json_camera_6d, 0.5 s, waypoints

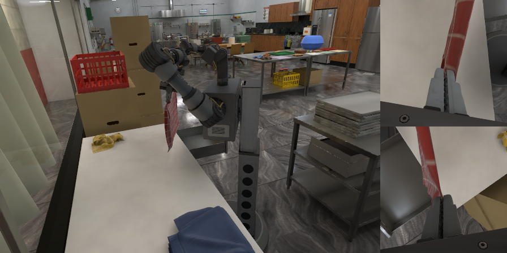R -118 -320 1791, -21 95 22, -98 -19 -9, 2. L -128 -153 1392, -18 80 58, 98 20 4, 3. Base. Camera 1604, -5 -92 -40
{"right": {"position": [-0.118, -0.320, 1.791], "rotation": [0.043, 0.236, -0.971, -0.977, -0.192, -0.090], "gripper": 0.002}, "left": {"position": [-0.128, -0.153, 1.392], "rotation": [0.082, -0.573, 0.816, 0.980, 0.195, 0.038], "gripper": 0.003}, "base": [0.000, 0.000, 0.000]}

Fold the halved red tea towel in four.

{"right": {"position": [-0.098, -0.343, 1.803], "rotation": [-0.014, 0.209, -0.978, -0.977, -0.211, -0.031], "gripper": 0.000}, "left": {"position": [-0.127, -0.162, 1.389], "rotation": [0.106, -0.575, 0.811, 0.977, 0.214, 0.024], "gripper": 0.001}, "base": [0.000, 0.000, 0.001]}
